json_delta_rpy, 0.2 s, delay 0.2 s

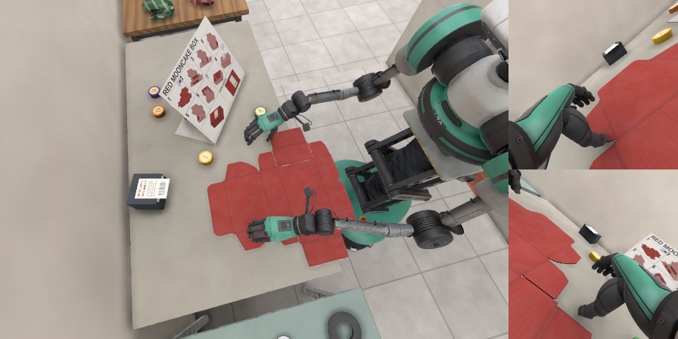R 617 -202 822, 43 8 -90, 88 17 44, 81, tips 15 -1 124, 21 95 126, 4 95 126, -12 96 122, -28 96 107. L 685 146 821, 44 -7 -89, -88 15 -45, 73, tips 15 -4 124, 21 -92 125, 4 -92 126, -12 -93 122, -27 -88 110. Base. Camera 717 282 1639, -6 -40 -91, -98 22 -3

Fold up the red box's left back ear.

{"right": {"position": {"x": -26.6, "y": 34.4, "z": -2.2}, "rotation": {"roll": -1.8, "pitch": 4.5, "yaw": 3.1}, "grip": 0.88}, "left": {"position": {"x": -7.6, "y": 12.4, "z": 1.5}, "rotation": {"roll": -0.8, "pitch": -1.5, "yaw": -6.6}, "grip": 0.54, "thumb": {"thumb_x": 0.0, "thumb_y": -4.3, "thumb_z": -0.5}, "index": {"index_x": 0.0, "index_y": 3.0, "index_z": -0.5}, "middle": {"middle_x": 0.0, "middle_y": 2.3, "middle_z": -0.5}, "ring": {"ring_x": 0.0, "ring_y": 2.5, "ring_z": 0.0}, "little": {"little_x": -0.1, "little_y": 2.0, "little_z": -0.2}}}
